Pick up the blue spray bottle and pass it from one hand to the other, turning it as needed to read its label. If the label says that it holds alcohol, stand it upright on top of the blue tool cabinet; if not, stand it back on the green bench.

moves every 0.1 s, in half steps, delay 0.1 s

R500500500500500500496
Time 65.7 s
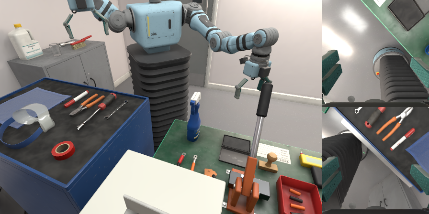C535 R429540429500600500406500465120e395485478 L590601405500600500406500465120e569560459

R501502497499498496500 L499502498497502499500
R501506494499494491492 L495508496493506497500
R502510489496486483500 L489516490488512496500
R502516482494480476497 L485522484480518494500
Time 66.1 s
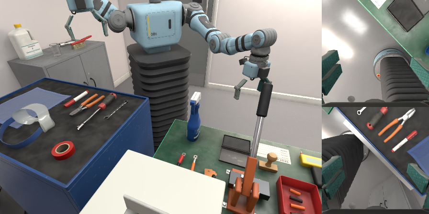C535 R429541428504600500408504462112e393487478 L589603404501600497405500467120e569562460

R506518477491476472500 L482526483474522493500
R511520474490476470496 L479526485472522494500
R518518472489476472500 L479526485473522496500
R525518472489476472497 L478526488473522496500
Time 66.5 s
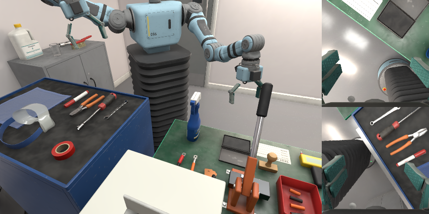C535 R431545423525597496417519447105e382503472 L585607401504598479402500482120e565574464

R528518470489474472500 L478524493472524497500
R533516469487474473496 L476522496471524500500
R535514470487476473500 L475520497472524501500
R540512469487476473497e504566459 L474518500472524501500
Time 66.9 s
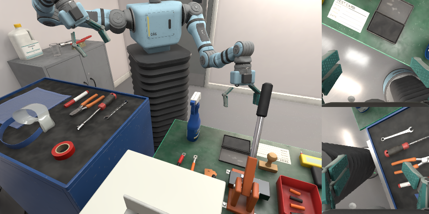C535 R437548417545589495434530431097e378522463 L580612399501592460400500499120e562585472

R544510469487476473500e514574455 L473516506473522503500
R550510470485476474496e528588441 L469514511472522504500
R559506469485476474500e541596431 L468512516473524506500
R561504470485474474496e548582438 L467510519473524506500
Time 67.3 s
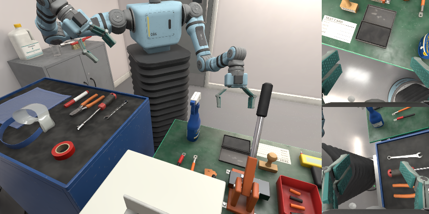C535 R446550411562578498454534418090e381540452 L574615401492582443401501515120e560595481

R565500472485474474500 L465508520474524507500
R570498476485476474497 L465510520475524509500
R576494477486476471500 L465508520474526512500
R578492480487474473500 L469510518474524512500
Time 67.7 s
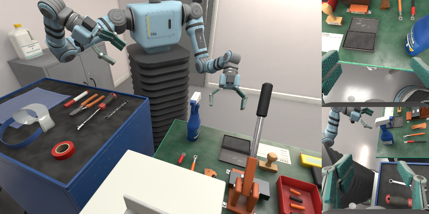C535 R460551406576565504476533409082e392556440 L567617405478570432405501531120e560602493

R583490484485474474500 L468510516474524512500
R585486488485474474500 L469510515475524514500
R588484493485474474500 L469510515477524515500
R594482498486472475497 L469512515478524517500
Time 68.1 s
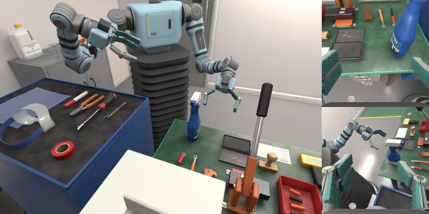C535 R477548403585551515501526404082e409565430 L560619408461555426412501547120e562605503

R596478504486474475500 L470512512478524517500
R598476511488474474500 L472512511476524518500
R599474517489472476500 L473512510479522519500
R600472526489472479500 L476510511482522516500
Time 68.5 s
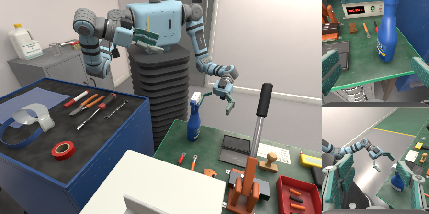C535 R497544404588537529525516404079e431570423 L554621410444537426421500561120e564606508

R597472532489472479500 L481508508485518514500
R596472538489472479500 L489506505489512509500
R578476535492476484500 L495504503494506506500
R551482527493486490500 L497500502
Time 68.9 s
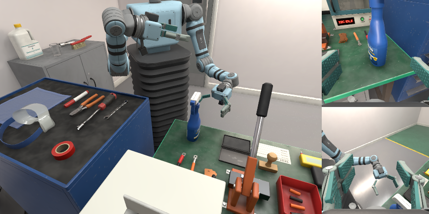C535 R517538411585528545546504411079e454569422 L550622411433525430427500569120e565606507

R526490514496494493500
hold
R497500499
hold
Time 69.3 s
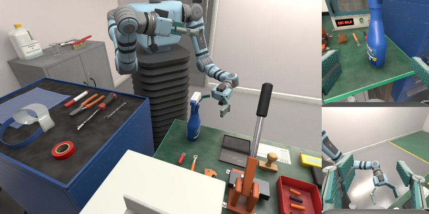C535 R522537414583526549550500414079e462568422 L550622412433524430428500569120e565606507

hold
L494504494
L482508483500502500500
L467512467
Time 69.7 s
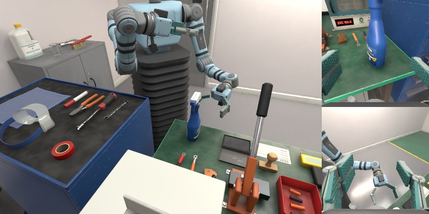C535 R522537414584526548550500413079e462568423 L549623411433524430428500569120e564606507

L452516452500504500500
L444518443
L441520443502502499500
L448516450
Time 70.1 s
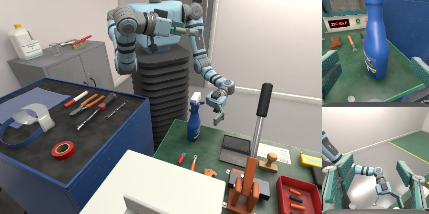C535 R522537414584526548550500413079e462568423 L539626401431523432430500571120e559604497

L459512460
L469510470501500497500
L477506479
L487504487
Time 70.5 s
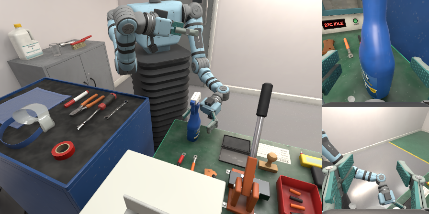C535 R522537414584526548550500413079e462568423 L531629393430524432430500572120e554600488

L496502493
hold
hold
L500500500500500500460
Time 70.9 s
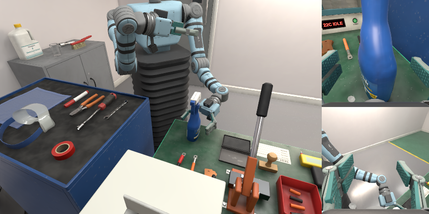C535 R522537414584526548550500413079e461568423 L530629392430524432430500572120e553599486

L498500501500500500460
L500498500500500500460
L500500500500500500460
L500500500500500500460
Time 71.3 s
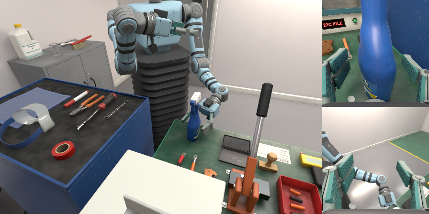C535 R522537414584526548550500413079e461568423 L530629392431524432430500572086e553600486

L500500500500500500460
L500498500500500500460
L500498500500500500460
L498500501500500500460
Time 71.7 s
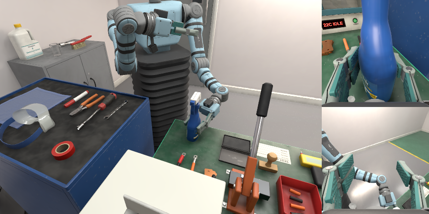C535 R522537414584526548550500413079e461568423 L530629392431524432430500572057e553599486

L498500501500500500490
L498500501501500502490
L498500501503500501490
hold
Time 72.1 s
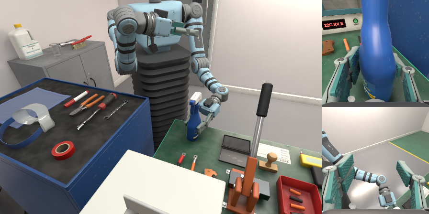C535 R522537414584526548550500413079e462568422 L530629392431524432430500571056e553600486

hold
hold
hold
hold
L499484503500502500500
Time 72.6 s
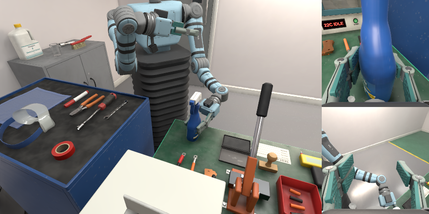C535 R522537414584526548550500413079e461568423 L530629392431524432430500571056e553600486

L503466508500504500500
L511436524498512501500
L518418543499524503500
L524408559498532501500
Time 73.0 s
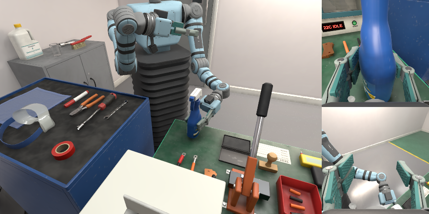C535 R522537414584526548550500413079e461568423 L531623394429525434432500574056e553601488

L526404566498534501500
L526404569497534502500
L524406566498532504500
L524406563499532503500
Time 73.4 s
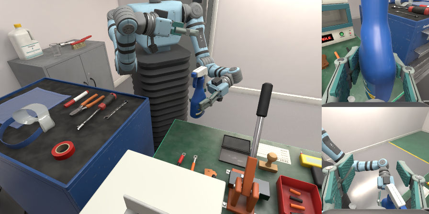C535 R522537414584526548550500413079e461568423 L536605407417525451449500586056e562600490

L525404565498532501500
L524408563498530501500
L523414561499528503500
L517434548499524503500
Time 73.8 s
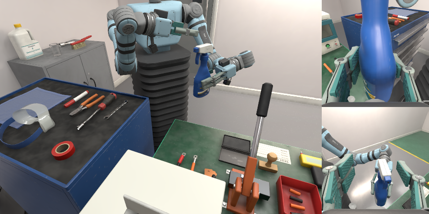C535 R522537414584526548550500413079e461568423 L541587420408525469468500595056e573595489

L511454531498518501500
L504476514
hold
hold
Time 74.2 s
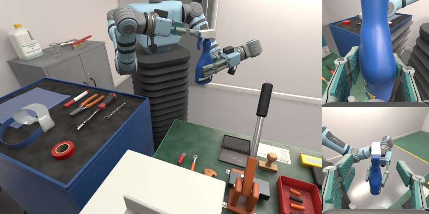C535 R522537414584526548550500413079e461568423 L544578427405525480479500598056e578591487

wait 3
L499496503
hold
L499496503
hold
